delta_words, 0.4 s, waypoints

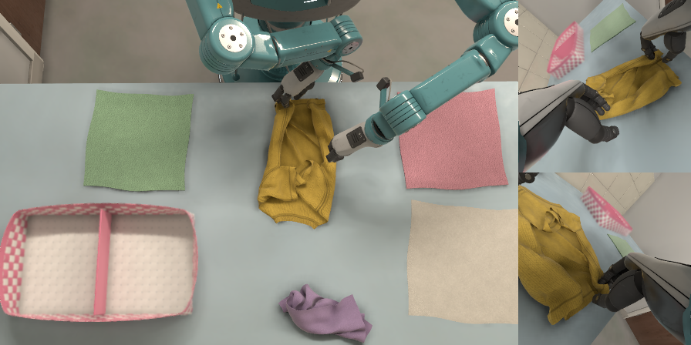R 78 1237 488, -12 99 -6, -86 -14 -50, 18, tips 15 30 124, 21 63 126, 4 64 125. L 206 1171 339, 17 98 6, 92 -18 34, 35, tips 15 -22 124, 21 -71 126, 4 -72 125. Base. Camera 2042, 0 97 23, 100 0 0

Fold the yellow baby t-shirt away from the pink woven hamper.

R right 6 up 4 away 3 tipaway 0 open 13t500493500i500506500m501507500 L right 0 open 1t500500500i500500500m500500500
